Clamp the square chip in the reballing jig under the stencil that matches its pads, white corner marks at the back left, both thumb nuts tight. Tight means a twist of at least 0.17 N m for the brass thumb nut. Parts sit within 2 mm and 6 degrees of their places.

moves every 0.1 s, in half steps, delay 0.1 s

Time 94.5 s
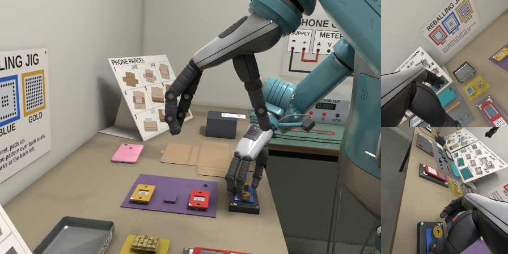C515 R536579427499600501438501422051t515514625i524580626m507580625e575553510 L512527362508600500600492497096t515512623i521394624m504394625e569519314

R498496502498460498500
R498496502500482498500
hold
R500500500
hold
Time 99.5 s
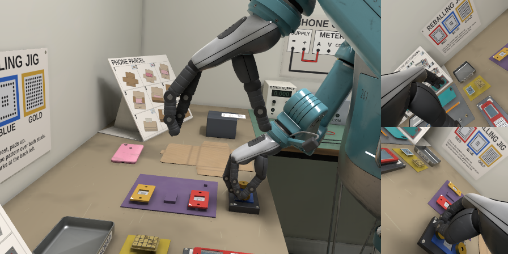C515 R535582426499600499401499512000t526548619i523554624m506562625e586563486 L512527361508600500600492497096t515512623i521394624m504394625e569518314

R507504509502502498500t493512495i498488495m500484494
hold
R507504509
R507504507t494511495m498484493
R504502504t494502499i499495497m498491495
R502498500500500500500t491483504i501510500m499505498
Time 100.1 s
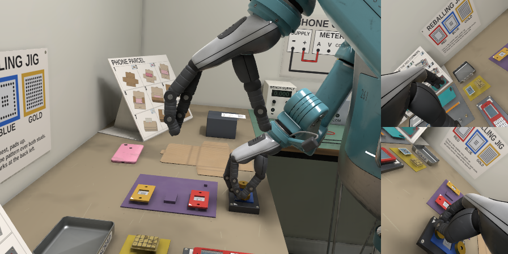C515 R535582426499600499401499514000t527548619i524556625m508561626e586563486 L512527361508600500600492497096t515512623i521394624m504394625e569519314

R502496500t489470505i500518500m500513499
R504494502t488469505i500515501m500516501
R502494502t489473502i500513501
R500490500500492500500t496489500
R500490498500472500500t500498500i500504500
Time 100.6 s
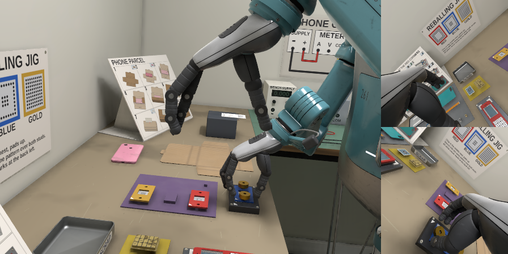C515 R535580426499600499401499514042t515517625i524573626m507576626e586563485 L512527362508600500600492497096t515512623i521394624m504394625e569519314

R500494500502452498500t501503500
R500496500502432498500t501503500e477486563
R500496500500418500500
R500494502500412500500
R500494502500414498500
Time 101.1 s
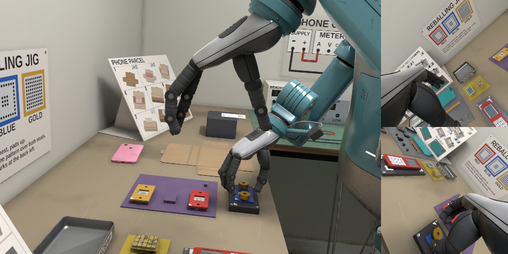C515 R535579426500600500406500467046t515516624i524577626m507577626e581560498 L512527362508600500600492497096t515512623i521394624m504394625e569518314

R500496502500424498500
R500498502500438500500
R502500504500464500500
R505502506498486498500
hold
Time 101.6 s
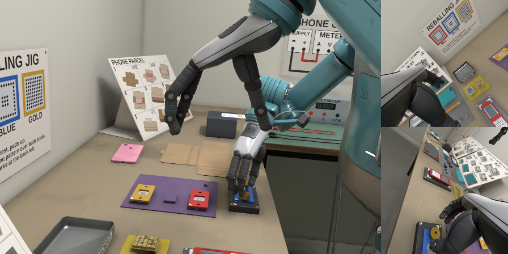C515 R536578427500600501441500420045t515517624i524577626m507577626e575553510 L512527362508600500600492497096t515512623i521394624m504394625e569518314

R500500502500500500500
hold
R500500500
R500502500t500503500i500497500m500496500
R500508500t500505500i500495500m500494500
R500516500i500494500m500494500
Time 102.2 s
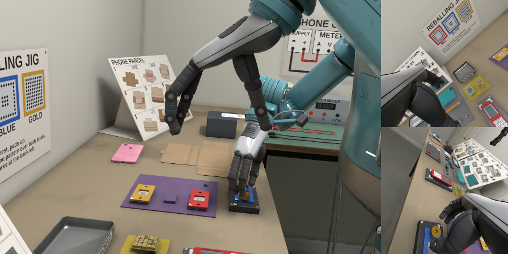C515 R536578427500600500442500419044t515517624i524576626m507576626e575553511 L512527362508600500600492497096t515512623i521394624m504394625e569518314

R502520500t500504500i500494500m500494500
R502520500t500504500i500494500m500494500
R500514500t500504500i500494500m500494500
Rt500504500i500494500m500494500
Rt500504500i500494500m500494500
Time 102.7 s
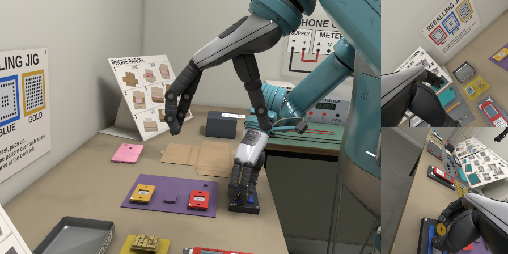C515 R536582427500600500442500419028t515524624i524567626m507566626e577554511 L512527362508600500600492497096t515512623i521394624m504394625e569518314

Rt500504500i500494500m500494500
Rt500505500i500494500m500499499
Rt500501500i500498500m500497499
Rt501510498i499494498m499493497
Rt501517494i498491496m499488495
Rt502521493i497489495m499487494
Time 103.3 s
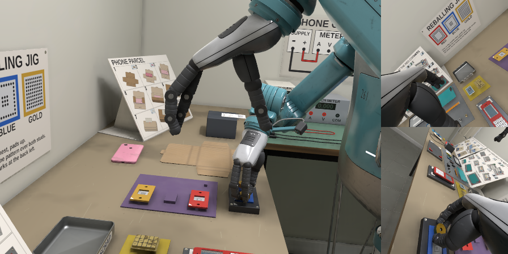C515 R536582427500600500442500419017t515529624i525560626m506562626e577554511 L512527362508600500600492497096t515512623i521394624m504394625e569518314

Rt502522492i497488495m499487494
Rt502524491i497487495m499486493
hold
Rm500486494
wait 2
R500498502500526500500
R500498502500554500500
R500498502500566500500
R500498500500564500500
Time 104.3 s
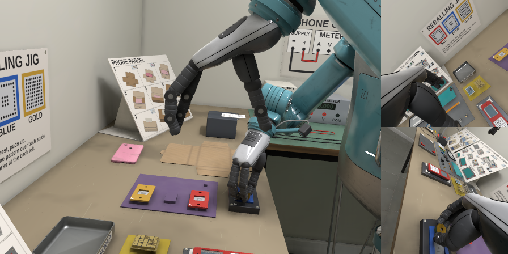C515 R536582427500600500428500431016t514530624i524560625m507562626e580557508 L512527362508600500600492497096t515512623i521394624m504394625e569518314

R500498502500542500500
R500498502
Rt509523492i498488496m499484493
hold
R500500500500500500500
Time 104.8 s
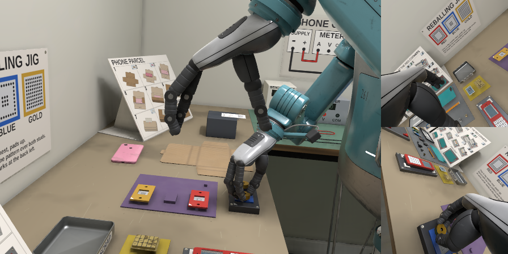C515 R536582427500600499411500455015t510530623i524559625m508562626e584561502 L512527362508600500600492497096t515512623i521394624m504394625e569518314

Rt510523492
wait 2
Rt509520493i497490496m498486494
Rt504509498i499496499m499494498
Rt500499500i500501500m500501500
Rt500499500
Rt500499500i500502500m500501500
Rt501498500i500502500m500502500
Rt501496500i500505500m500505500
Rt503493501i500510500m499509499
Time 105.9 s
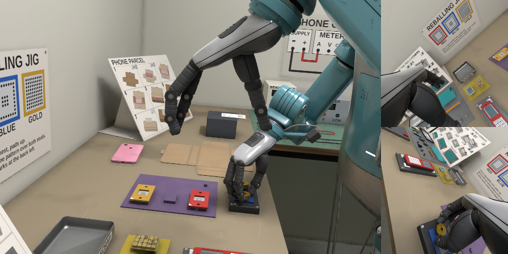C515 R536582427500600499411500455021t510527624i525562625m508565626e584561502 L512527362508600500600492497096t515512623i521394624m504394625e569518314

Rt503496501i499508500m499507499
Rt503499500i499504500m499502499
Rt502501500
hold
Rt501500500
Rm500499500
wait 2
Rt500504500i500495500m500496500
Rm500495500
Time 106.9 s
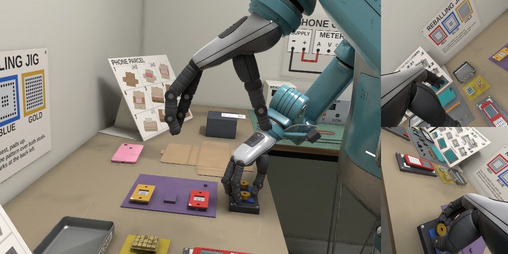C515 R536582427500600499411500455032t515523624i524570625m507570625e584561502 L512527362508600500600492497096t515512623i521394624m504394625e569518314

Rt500504500i500495500m500495500
Rt500504500i500494500m500495500
Rt500504500i500495500m500495500
Rt500499500i500494500m500495500
Rt500502499i499498499m500498499
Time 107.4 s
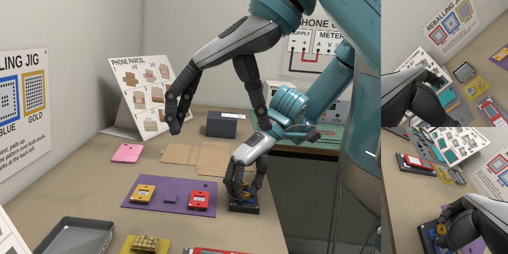C515 R536582427500600499411500455020t515528624i524562626m507564626e584561502 L512527362508600500600492497096t515512623i521394624m504394625e569518314

Rt501516495i498493497m499493496
Rt503528490i497488495m499488494
Rt504533487i497484494m499485493
Rt502526490i498487495m499487494
Rt502522492i499489496m499488495
Rt502526490i498488495m499487494
Rt502529488i497486495m500485493
Rt502530488m500484493
hold
Rt502530487i498486494
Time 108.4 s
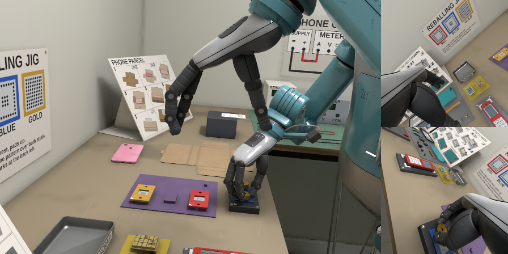C515 R536582427500600499411500455015t516531624i524559625m507563625e584561502 L512527362508600500600492497096t515512623i521394624m504394625e569518314

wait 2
R498498502502534500500
R498498502502562500500
R498498502502548500500
R498498504500520500500
Rt507529488i497489496m497481491
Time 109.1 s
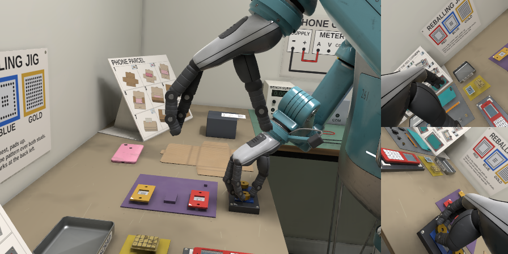C515 R536582427501600500402501482015t511531623i525558624m508564626e586563494 L512527361508600500600492497096t515512623i521394624m504394625e569518314

hold
R500500500500500500500t508530488
R500500500
hold
Rt508529488i496487495m500483492
R500500500
hold
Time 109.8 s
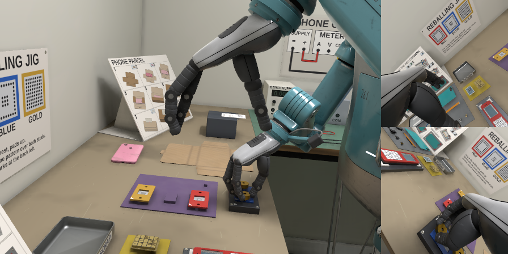C515 R536583427500600499401500483014t512532623i524558625m505563625e587563494 L512527362508600500600492497096t515512623i521394624m504394625e569518314

Rt509529487
hold
Rt509528489
Rt504514496i498494498m500492497
Rt499500500i500501500m500499500
Rt499499500m500501500
Rt499499500i500502500m500501500
Rt500499500i500502500m500502500
Rt500498500i500503500m500503500
Rt501493500i500509500m500507500
Rt502494500i499509500m501505499
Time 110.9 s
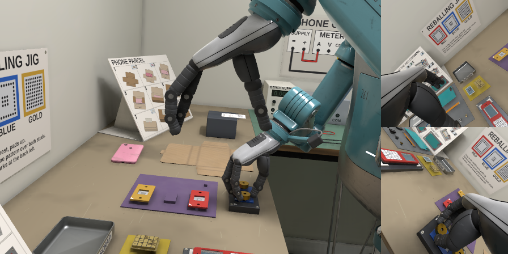C515 R536582427500600499401500483021t512528624i525563625m505567626e587563493 L512527362508600500600492497096t515512623i521394624m504394625e569518314

Rt502497500i499506500m501502499
Rt502500500i499501500
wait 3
Rt500503500i500497500m500498500
Rt500504500i500496500m500496500
Rt500504500i500496500
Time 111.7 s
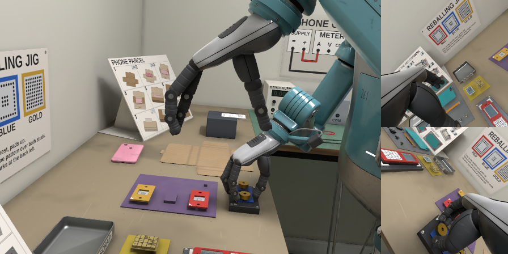C515 R536583427501600499401500483031t515524624i523569625m506570625e587563493 L512527362508600500600492497096t515512623i521394624m504394625e569518314

Rt500503500i500496500m500496500
Rt500503500i500496500m500496500
Rt500503500i500496500m500496500
Rt500503500i500495500m500501500
Rt500499500i500495500
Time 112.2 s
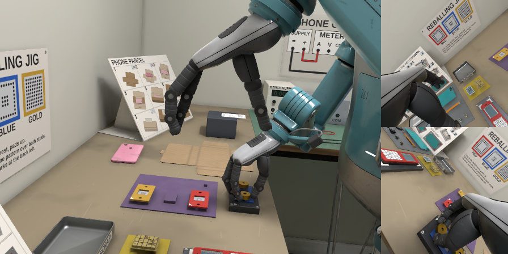C515 R536582427501600499401500483020t515529624i523563625m506565625e587563493 L512527362508600500600492497096t515512623i521394624m504394625e569518314

Rt501506499i500497499m500496499
Rt502519494i499492497m500489497
hold
Rt502521493i498491497m500490496
Rt502522492i498490496m500489495
hold
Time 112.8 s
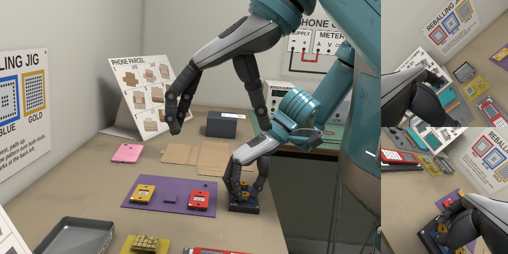C515 R536583427501600499401500483016t515531624i524560625m507564625e587563493 L512527362508600500600492497096t515512623i521394624m504394625e569518314

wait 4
R498498502502546500500
R496498504502584500500
R498498504502566502500
R499498506502528502500t503524490i498490496m498486494
Rt504527489i497490496m498484493
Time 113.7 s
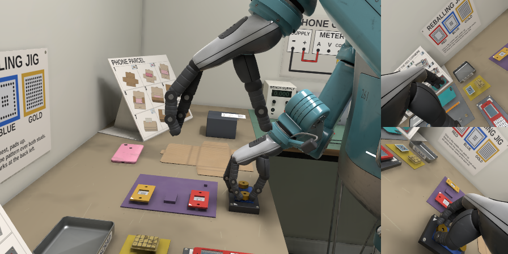C515 R536582426501600500402501521014t515532623i524559624m507565625e589564482 L512527361508600500600492497096t515512623i521394624m504394625e569518314

Rt505530486i497488495m498482492
R500500500500500500500t505529487
R500500502
hold
hold
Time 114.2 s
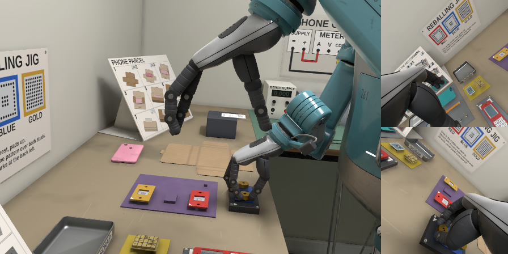C515 R536583426500600499403500524013t514533623i524558624m505565625e590564481 L512527362508600500600492497096t515512623i521394624m504394625e569518314

R500500500500500500500
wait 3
Rt505527489i498490496
Rt503514496i499495499m501491497
Rt500500499i500501500m500499500
Rt500499500m500501500
Rt500499500i500501500m499502500
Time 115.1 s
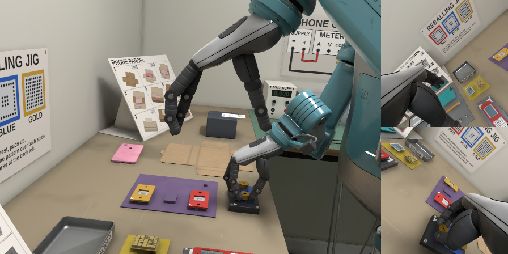C515 R536582426500600499403500523015t514532623i524559625m505566625e590564481 L512527362508600500600492497096t515512623i521394624m504394625e569518314

Rt500499500i500502500m500502500
Rt500498500i500503500m500503500
Rt501490500i500511500m500507499
Rt501491501i500512501m501505500
Ri500508501m501502500
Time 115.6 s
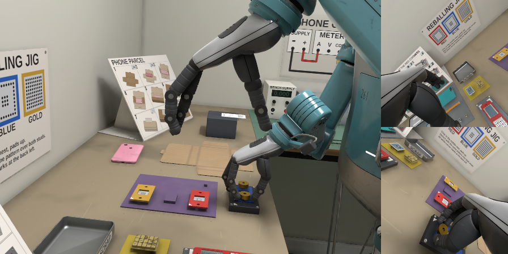C515 R536583426500600499403500524029t514525624i524567625m505572625e590564481 L512527362508600500600492497096t515512623i521394624m504394625e569518314

Rm501499500
hold
Rt501500500
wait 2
R500492500t500497500i500503500m500503500
R500482504500498500500e483494508
R502476516500486500500e472490533
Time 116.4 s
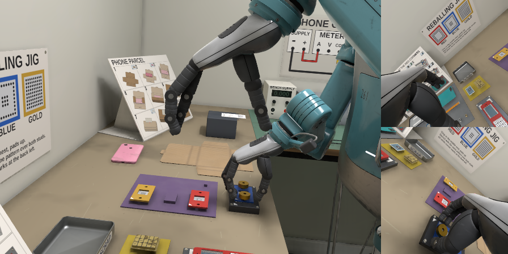C515 R536581426500600499403500524039t515520624i524574625m506574625e589564481 L512527362508600500600492497096t515512623i521394624m504394625e569518314

R502478532500472500500e476492557
R503486544500448500500e488494586
R503494548502430500500e494490609
R503500548502424500500
R501502544500432500500
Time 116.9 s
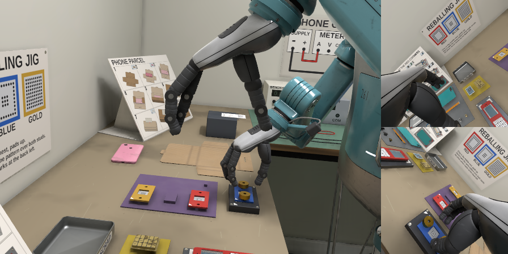C515 R537578435500600500402500482042t515518624i524575625m506576625e585562498 L512527362508600500600492497096t515512623i521394624m504394625e569518314

R502502534498456498500
R501502522500482498500
hold
R500500502500500500500
hold
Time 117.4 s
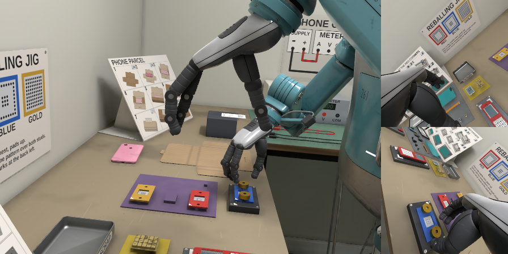C515 R537578442500600500410500456042t515518624i524575625m506576625e586558514 L512527362508600500600492497096t515512623i521394624m504394625e569518314

hold
R500510500t500504500i500497500m500497500
R500518500t500506500i500495500m500495500
R500522500i500495500
R500520500t500505500i500495500m500495500
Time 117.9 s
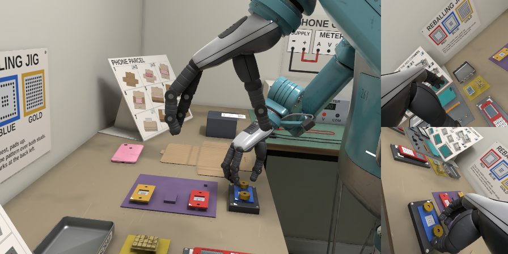C515 R537580442500600500410500456034t515522624i524571625m506572625e587558515 L512527362508600500600492497096t515512623i521394624m504394625e569518314

R500512500t500504500i500495500m500495500
Rt500504500i500495500m500495500
Rt500504500i500495500m500495500
Rt500504500i500495500m500495500
Rt500504500i500495500m500495500
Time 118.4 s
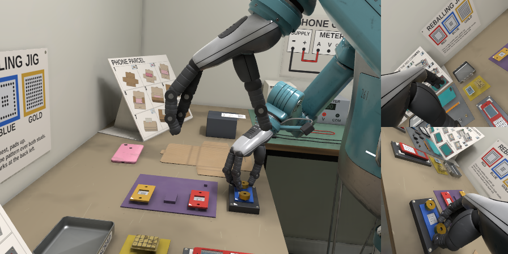C515 R537582442500600500410500456021t515528624i524564626m506565625e588559515 L512527362508600500600492497096t515512623i521394624m504394625e569518314

Rt500499500i500499500m501498500
Rt501511497i499495498m500496498
Rt502523492i498489496m500491495
Rt503531487i497485494m499486493
Rt503529488
Rt503529488i497485494m499486494
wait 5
R498498500
hold
hold
R498498500500546500500
R498498500500584500500
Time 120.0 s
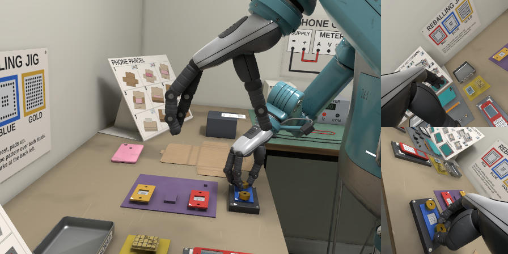C515 R537582442500600500410500456015t515531624i523561625m506562625e588559515 L512527362508600500600492497096t515512623i521394624m504394625e569518314

R498498500500568500500
R498498502500528502500
Rt509529488i498487495
hold
R500500500500500500500
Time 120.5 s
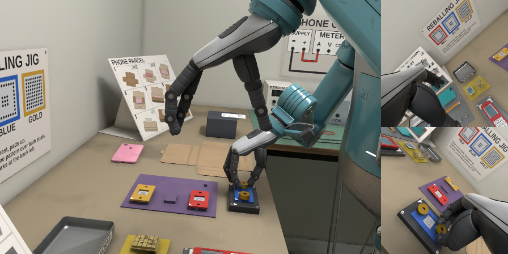C515 R537582441500600499400500496015t510531624i524560625m506563625e591564504 L512527362508600500600492497096t515512623i521394624m504394625e569518314

hold
Rt510530488
hold
R500500500
Rt511530488m500485493
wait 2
Rt511528489i497488496
Rt505514496i498494498m499493497
Rt499500500i500500499m499500500
Rt500499500i500501500m500501500
Rt501499500i500501500m500501500
Rt501499500i500502500m500502500
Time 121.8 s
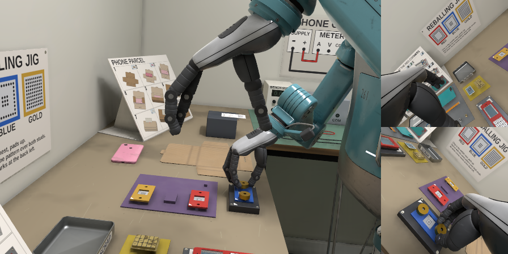C515 R537582441500600499400500496019t510529624i524562625m507565625e591564504 L512527362508600500600492497096t515512623i521394624m504394625e569518314

Rt501497500i500503500m500503500
Rt502492500i500509500m500508500
Rt503493500m500505500
Rt503496500
Rt502500500
hold
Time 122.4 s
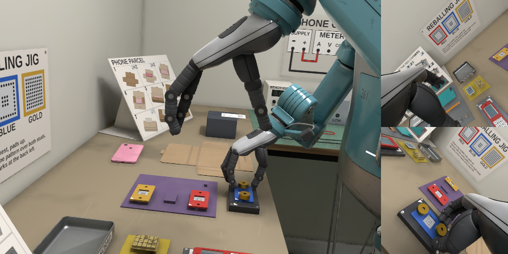C515 R538582441500600499400500496035t514522624i524571625m507571625e591564503 L512527362508600500600492497096t515512623i521394624m504394625e569518314

Ri499500501
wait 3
R500488500t501497501i500503500m500503500
R498474502t501491501i500509500m500509500
R495452507500496500500t500488500i500513500m500512500
R489436513500492500500
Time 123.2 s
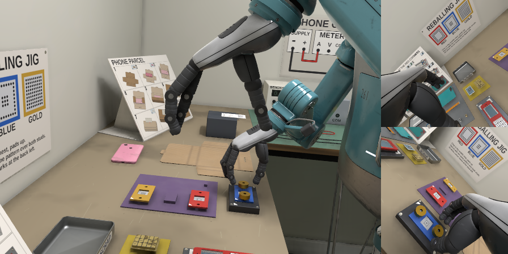C515 R537579442500600499400500496045t515517625i524577626m507577626e590564503 L512527362508600500600492497096t515512623i521394624m504394625e569518314

R474430535500484500500
R460432555502478500500
R453444568502476500500
R451456568500476500500
R456468559500476500500
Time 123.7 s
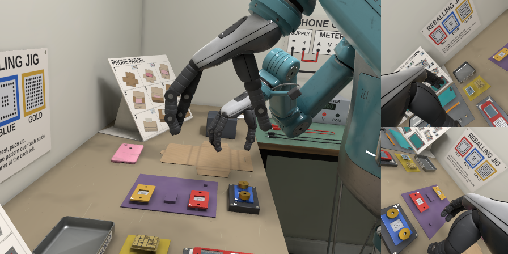C515 R529562454500600500402500479059t515510624i524585626m507584625e582558509 L512527362508600500600492497096t515512623i521394624m504394625e569518314

R465476548500480500500
R478484533500488500500
R486488520
R493494509
hold
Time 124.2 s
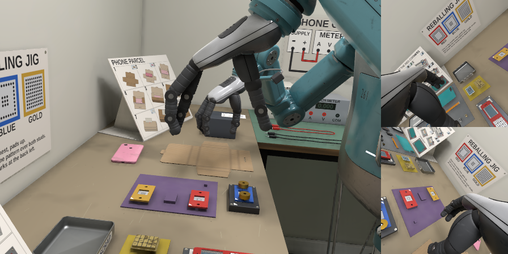C515 R522557464500600500406500467059t515510624i524585626m507584625e579552519 L512527362508600500600492497096t515512623i521394624m504394625e569518314

hold
hold
hold
hold
R502502500
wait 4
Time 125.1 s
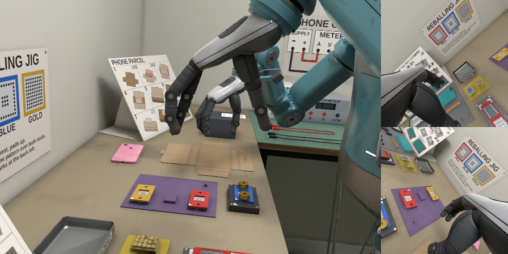C515 R522557464500600500406500467059t515510624i524585626m507584625e579552519 L512527362508600500600492497096t515512623i521394624m504394625e569518314

hold
hold
hold
hold
hold
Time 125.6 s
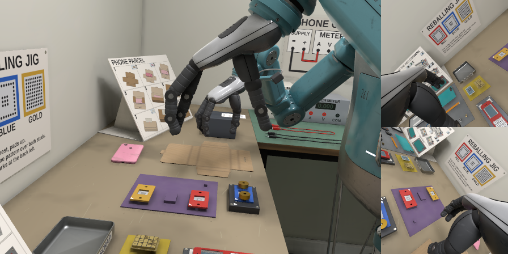C515 R522557464500600500406500467059t515510624i524585626m507584625e579552519 L512527362508600500600492497096t515512623i521394624m504394625e569518314

done
